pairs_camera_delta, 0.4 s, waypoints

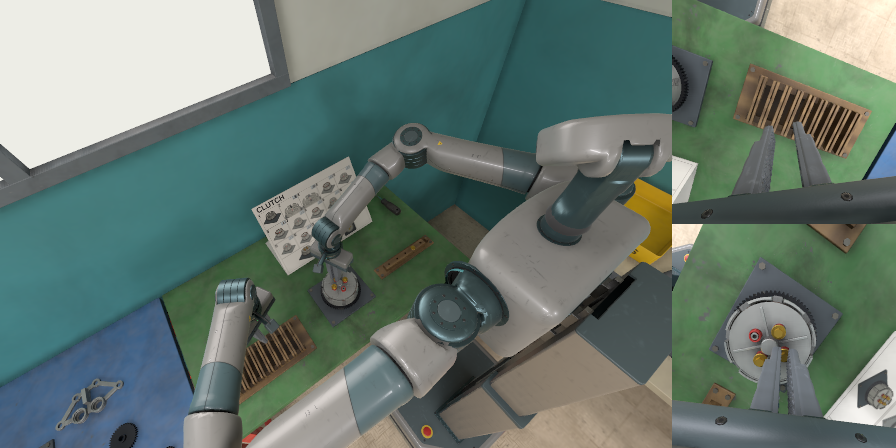R -2 179 1067, 8 60 79, -86 -36 37, 9. L -197 308 875, 7 60 80, -44 74 -51, 25. Base. Camera 1065, -8 -60 -80

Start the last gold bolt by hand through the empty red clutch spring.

R: position x=-1 y=+1 z=+0 rotation rx=+0.3 ry=-0.3 rz=+0.1 grip=+10 | L: position x=+0 y=+0 z=+0 | base forward=+0 left=+0 turn_left=+0.0
